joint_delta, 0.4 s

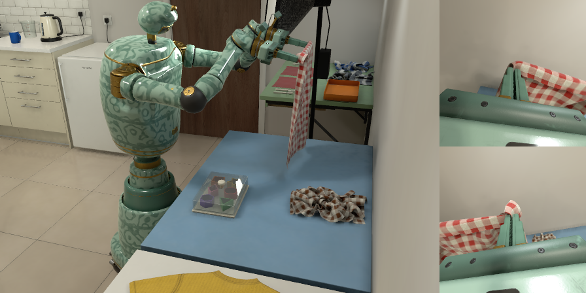R joints 93 19 -56 95 48 -100 86, 678 -95 1272, 97 0 -23, 0 -100 0, 2. L joints 86 20 -46 98 45 -101 77, 680 139 1274, 98 2 -22, 2 -100 0, 2. Torso joints 302. Base. Camera 888 -1595 1638, -28 86 -43, 95 30 -2

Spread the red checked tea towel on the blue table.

R515476481387436625442501 L532470462378425600477498 B500500500
